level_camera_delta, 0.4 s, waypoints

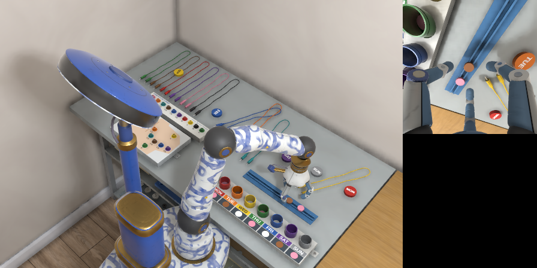R 352 1430 1063, -2 100 -1, 68 2 73, 70, tips 0 -43 146, 37 21 147, -37 21 147. Base. Camera 1487, 1 73 69, 100 -2 0

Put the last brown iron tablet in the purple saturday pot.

R501510501500501499500t500501500i500500500m500500500 B500500500
